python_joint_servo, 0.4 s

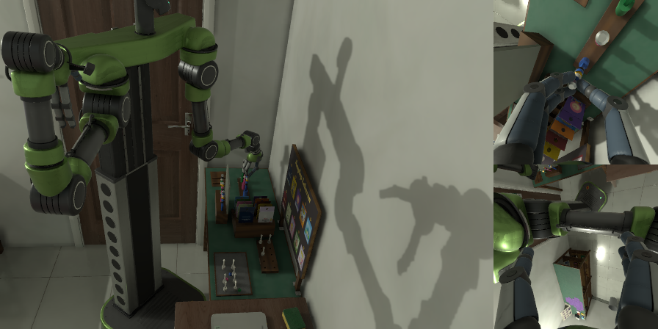R joints 58 78 109 4 108 -3, 188 -404 1703, -23 36 -90, 56 -71 -42, 126, tips 0 -75 146, 12 74 147, -12 74 147. L joints 82 1 82 8 -58 161, 139 610 886, -10 -22 -97, 39 89 -24, 0, tips 0 9 145, 12 -9 147, -12 -6 146. Torso joints 832. Base. Camera 1021 -940 2165, -42 71 -56, 83 55 9
right.servo_j([1.011, 1.356, 1.911, 0.068, 1.880, -0.060])
right.gripper.move(0.126)
right.move_thumb(0.000, -0.075, 0.146)
right.move_index(0.012, 0.074, 0.147)
right.move_middle(-0.012, 0.074, 0.147)
left.servo_j([1.434, 0.020, 1.427, 0.141, -1.011, 2.818])
left.gripper.move(0.000)
left.move_thumb(0.000, 0.009, 0.145)
left.move_index(0.012, -0.009, 0.147)
left.move_middle(-0.012, -0.006, 0.146)
torso.move(0.832)
base.move(0.000, 0.000, 0.000)

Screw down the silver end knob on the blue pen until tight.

left.servo_j([1.442, 0.026, 1.420, 0.370, -1.172, 2.163])
left.move_thumb(0.000, 0.005, 0.144)
left.move_index(0.012, -0.004, 0.145)
left.move_middle(-0.012, -0.005, 0.145)
